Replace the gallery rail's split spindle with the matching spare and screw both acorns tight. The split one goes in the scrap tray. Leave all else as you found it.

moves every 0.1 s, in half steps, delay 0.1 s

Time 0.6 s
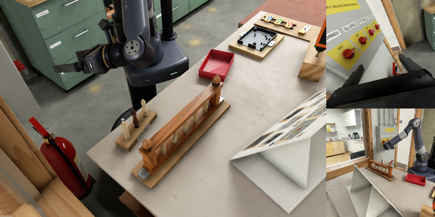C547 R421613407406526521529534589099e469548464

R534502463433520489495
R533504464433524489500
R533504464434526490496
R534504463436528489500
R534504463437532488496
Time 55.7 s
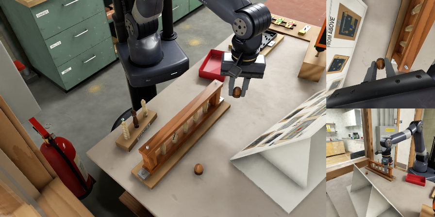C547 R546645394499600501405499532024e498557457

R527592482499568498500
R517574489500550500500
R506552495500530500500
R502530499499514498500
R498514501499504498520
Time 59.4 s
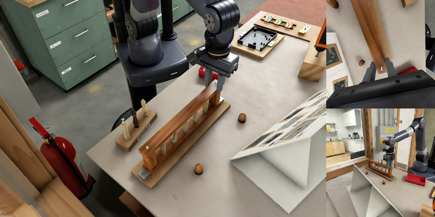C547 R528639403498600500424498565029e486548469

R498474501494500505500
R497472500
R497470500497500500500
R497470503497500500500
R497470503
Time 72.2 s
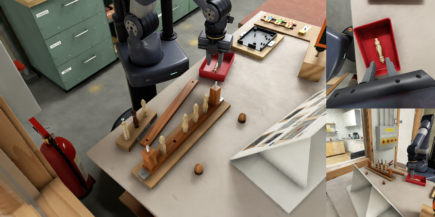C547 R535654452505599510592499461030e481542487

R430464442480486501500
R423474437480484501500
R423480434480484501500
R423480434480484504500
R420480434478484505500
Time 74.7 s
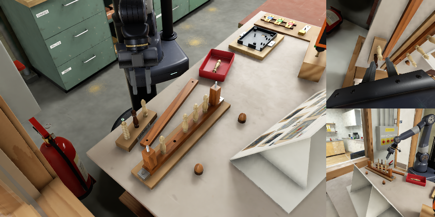C547 R473637398503590456600500507030e466540496

R500500500
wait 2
R499516493498498501500
R498534486498498501497
R500540482
R501536483
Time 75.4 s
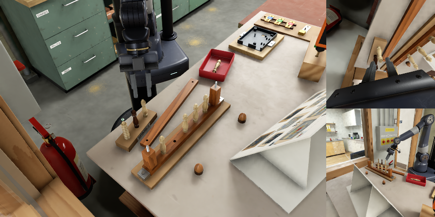C547 R473642396503590455600501508027e467541490

R500526487
R499516493
hold
hold
R500498500499500498473
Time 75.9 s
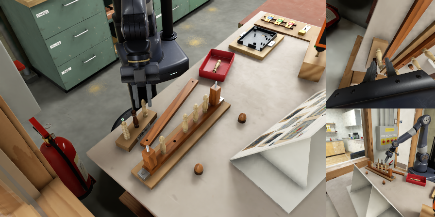C547 R474647393503589455600501507027e467541485

hold
R498500501
hold
hold
hold
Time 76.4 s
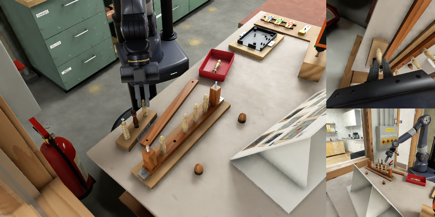C547 R474647393503589455600500507013e467541486

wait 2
R500484500
R502468499
R509466489500498500500
R521474475500496500500
R538484452500492500500
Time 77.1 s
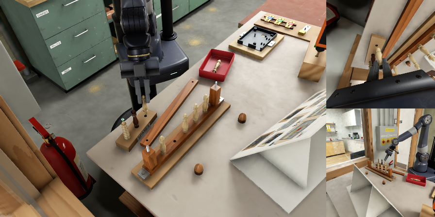C547 R476641391504589455600500509013e467541487

R554488434500490500500
R562490424502488499500
R563490423502488499500
R557494428500490500500
R552498438498490501500
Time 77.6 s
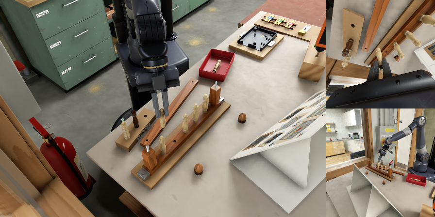C547 R492638371508590457598500519013e472545470

R535504460499492498500
R516510479499496498500
R505508493
R502504499
hold
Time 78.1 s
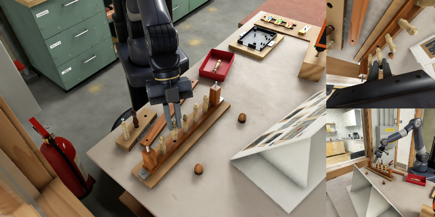C547 R497640365510590457597500523013e474548463

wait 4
R498498501
hold
hold
R497506503
R498516504
R500518503
R498516501
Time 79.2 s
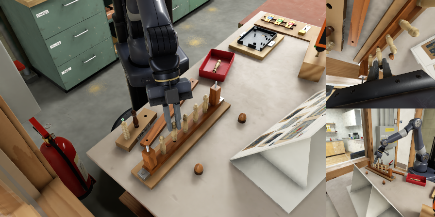C547 R497643365510590457597500522013e474548463

R498518501
R498522501
R498520501
hold
R498514501
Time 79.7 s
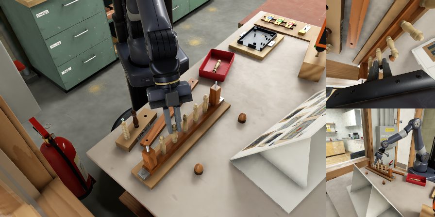C547 R497644365510589456597500523013e475549462

hold
R498512501
R498506501
R498500501503500500517
R498498501
R498496501500500500500
hold
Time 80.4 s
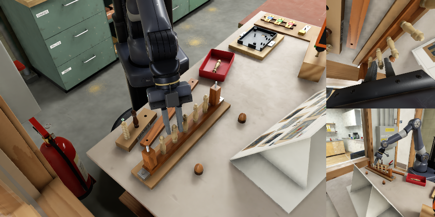C547 R497645365510590457597500523030e474549462

hold
hold
R498480510
R496460519501496502500
R493454526502482509500
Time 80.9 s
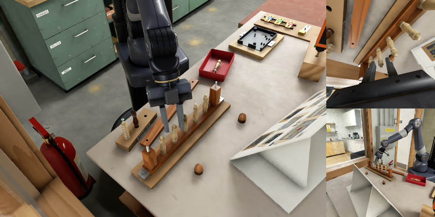C547 R497640367510590457597501524030e474547465

R493458532503464519503
R497464547505446527500
R502474558509432532500
R506496566510428531500
R508516569510426531503
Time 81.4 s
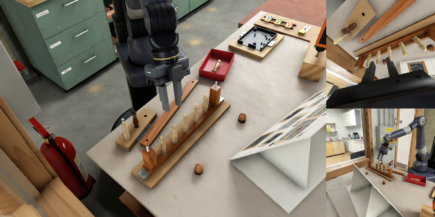C547 R497633380508594467570519569033e472544475

R511528566510424528500
R512534563511422525500
R512538563511424522500
R512538563512424521504
R512536563513422518500
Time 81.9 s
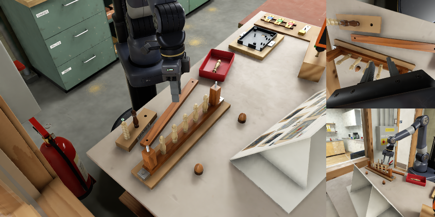C547 R500641397505598480508520598040e473543479

R512534563511422517500
R512536563513420515500
R512536561515422511503
R512536558515424508500
R508536553514430507500
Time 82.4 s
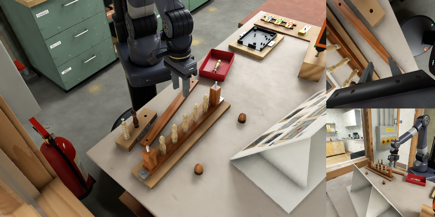C547 R504652415501600496431504573043e475543480

R505530537508450504500
R503524519506470500500
R501514507503484500500
R501506502
hold
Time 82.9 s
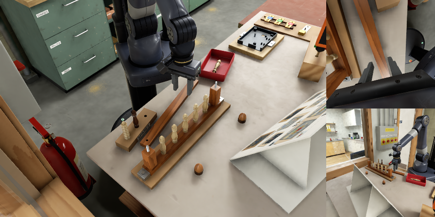C547 R505658421500600500414499551043e476543478

R498500501500500500500
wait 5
R499500498
hold
hold
hold
R499518498502500499497
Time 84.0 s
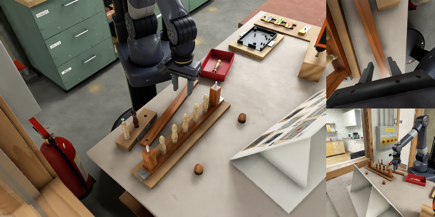C547 R505658421500600500414499551043e476543478

R499536498
R499532498
R500516500
R498506501
R498502501
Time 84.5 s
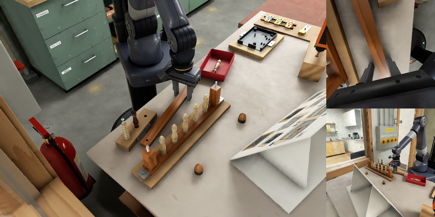C547 R505664420500600501414499551040e478545473

hold
R500498500501500502460
hold
R498500501
hold
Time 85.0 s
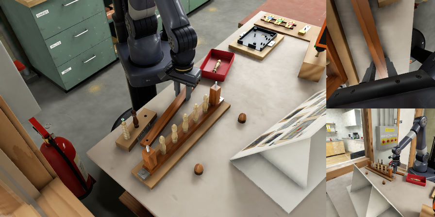C547 R505664420499600502414499551030e479545473

hold
hold
R499484498
R500464494
R506442485499504498500
R509426474499508498500
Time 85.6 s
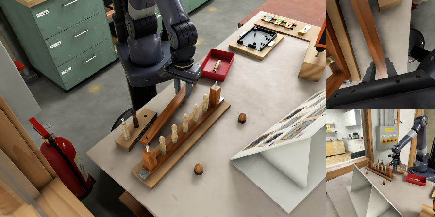C547 R505657419500600502415499552029e477544476

R513416466500510500500
R515414462498510501500
R516416457498508501500
R520422452500508500500
R523436444500510500500
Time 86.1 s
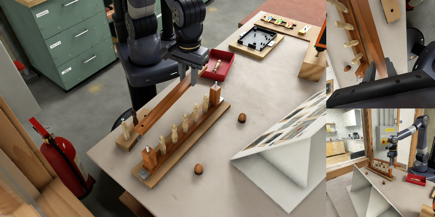C547 R510634407500600501420499559029e476543478

R524452438500508500500
R525482437500508500500
R525504437
R517516455497504500500
R508516478497504500500
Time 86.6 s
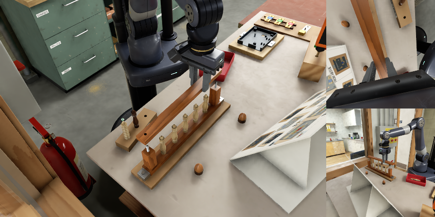C547 R517631391500600502423499564029e482549465

R502510493
R500504497
hold
hold
hold
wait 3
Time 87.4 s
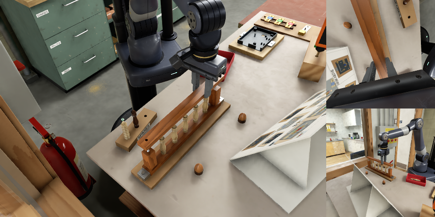C547 R517632390500600501424499565029e483549463

hold
R497502503
R497506503
R497508500
R499508498
R498510501
R498510501
